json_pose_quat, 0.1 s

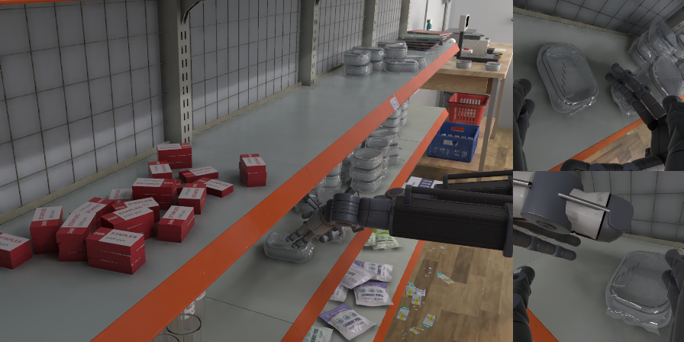R 801 66 746, 75 62 -23, 62 -78 -9, 126, tips 0 -75 146, 12 74 147, -12 74 147. L 805 95 776, 55 -65 -53, -39 -76 53, 126, tips 0 75 145, 12 -74 147, -12 -74 147. Camera 370 1323 1399, 41 -84 -35, -90 -44 1
{"right": {"position": [0.801, 0.066, 0.746], "rotation": [0.238, -0.750, -0.229, -0.573], "gripper": 0.126, "thumb": [0.000, -0.075, 0.146], "index": [0.012, 0.074, 0.147], "middle": [-0.012, 0.074, 0.147]}, "left": {"position": [0.805, 0.095, 0.776], "rotation": [0.337, 0.869, -0.085, 0.352], "gripper": 0.126, "thumb": [0.000, 0.075, 0.145], "index": [0.012, -0.074, 0.147], "middle": [-0.012, -0.074, 0.147]}}

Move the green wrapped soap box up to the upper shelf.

{"right": {"position": [0.808, 0.066, 0.743], "rotation": [0.240, -0.752, -0.206, -0.578]}, "left": {"position": [0.810, 0.092, 0.775], "rotation": [0.337, 0.869, -0.084, 0.352]}}
